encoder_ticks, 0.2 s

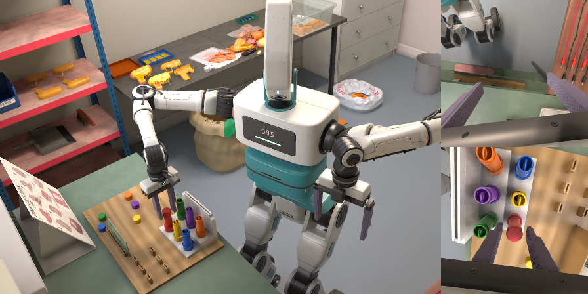R joints 103 59 -108 115 -87 81 -22, 410 -268 110, 0 0 -100, 97 -24 0, 47. L joints 9 119 14 128 -53 89 -141, 289 333 285, 0 0 -100, 0 100 0, 128. Torso joints 316. Base. Camera 1161 690 1259, -60 -53 -60, -61 79 -9
3217,2723,824,3357,1059,2973,1800,47,2148,3408,2204,3504,1444,3058,443,128,316,0,0,2048

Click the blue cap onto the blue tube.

3240,2729,842,3354,1084,3004,1790,47,2149,3407,2203,3505,1444,3058,443,128,316,0,0,2048
